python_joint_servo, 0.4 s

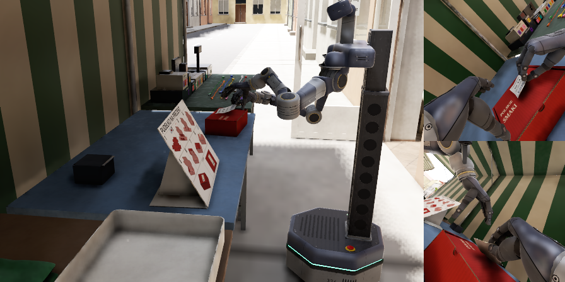R joints 24 23 -37 88 100 -40 -76, 564 21 932, 49 73 -47, 27 39 88, 0, tips 16 42 124, 21 54 125, 4 51 125, -12 47 120, -28 49 109. L joints 52 76 -81 115 34 -62 44, 549 133 967, 43 -1 -90, -84 35 -41, 96, tips 15 13 123, 21 -106 124, 4 -106 126, -12 -107 122, -28 -104 102. Torso joints 490. Base. Camera 87 2020 1398, 28 -91 -31, -96 -29 -1
right.servo_j([0.412, 0.406, -0.650, 1.529, 1.738, -0.700, -1.323])
right.gripper.move(0.000)
right.move_thumb(0.016, 0.042, 0.124)
right.move_index(0.021, 0.054, 0.125)
right.move_middle(0.004, 0.051, 0.125)
right.move_ring(-0.012, 0.047, 0.120)
right.move_little(-0.028, 0.049, 0.109)
left.servo_j([0.908, 1.330, -1.415, 2.015, 0.594, -1.083, 0.774])
left.gripper.move(0.096)
left.move_thumb(0.015, 0.013, 0.123)
left.move_index(0.021, -0.106, 0.124)
left.move_middle(0.004, -0.106, 0.126)
left.move_ring(-0.012, -0.107, 0.122)
left.move_little(-0.028, -0.104, 0.102)
torso.move(0.490)
base.move(0.000, 0.000, 0.000)

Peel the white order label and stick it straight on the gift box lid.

right.servo_j([0.384, 0.321, -0.596, 1.475, 1.889, -0.743, -1.557])
right.move_thumb(0.017, 0.052, 0.120)
right.move_index(0.020, 0.047, 0.122)
right.move_middle(0.005, 0.047, 0.123)
right.move_little(-0.027, 0.049, 0.109)
left.move_thumb(0.016, 0.012, 0.124)
left.move_middle(0.005, -0.107, 0.125)
